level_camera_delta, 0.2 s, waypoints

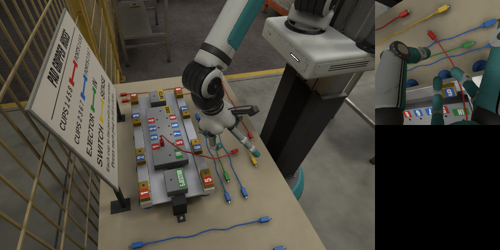R 117 524 453, 32 93 16, -83 36 -42, 47, tips 0 -31 146, 112 -37 130, 18 26 146, -18 26 146, -113 -37 129. Base. Camera 668, 1 73 69, 100 -1 0

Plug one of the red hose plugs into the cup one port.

R521522518500488486501t500500500i500500500m500500500r500500500l500500500 B500500500
